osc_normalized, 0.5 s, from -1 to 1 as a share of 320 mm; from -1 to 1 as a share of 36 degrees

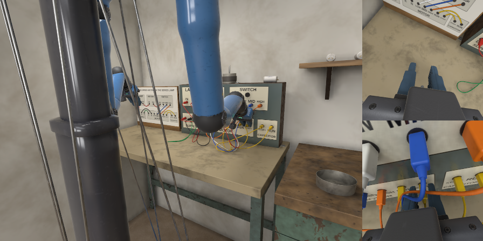R 640 -157 117, 76 0 -65, 0 -100 0, 22. L 413 418 232, 64 20 -75, 30 -95 0, 27. Base. Camera -368 -492 373, 78 59 -22, 59 -80 -5

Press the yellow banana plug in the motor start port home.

[0.000, 0.000, 0.000, 0.000, 0.000, 0.000, 1.00, 0.000, 0.000, 0.000, 0.000, 0.000, 0.000, 0.43, 0.000, 0.000, 0.000]
